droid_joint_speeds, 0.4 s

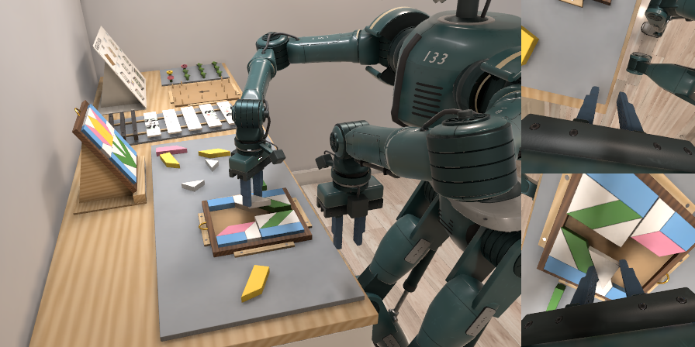R joints 86 33 -100 102 -97 79 -67, 447 -117 67, 3 -1 -100, 69 72 1, 36. L joints 102 42 -115 133 -96 72 2, 311 141 94, 1 0 -100, -100 -3 -1, 30. Torso joints 381. Base. Camera 604 845 645, -16 -87 -47, -98 21 -6

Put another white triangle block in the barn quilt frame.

[0.10, 0.00, -0.08, 0.07, 0.05, -0.02, 0.09, 1.00, 0.03, 0.01, 0.03, 0.01, 0.05, 0.02, -0.01, 0.73, -0.015, 0.000, 0.000, 0.000]
